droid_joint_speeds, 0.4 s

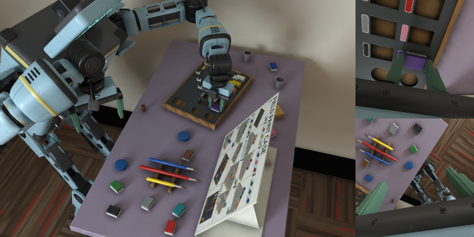R joints 156 44 -84 107 -56 110 -78, 404 -201 325, 0 0 -100, -52 -85 0, 110. L joints 133 52 -110 102 -85 79 -42, 520 295 35, 0 1 -100, 100 0 0, 37. Torso joints 352. Base. Camera 974 -687 1060, -38 59 -71, 84 54 -1

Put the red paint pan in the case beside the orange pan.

[0.00, 0.00, 0.00, 0.00, 0.00, 0.00, 0.00, 0.00, 0.00, 0.00, 0.00, 0.00, 0.00, 0.00, 0.00, 0.53, 0.000, 0.000, 0.000, 0.000]
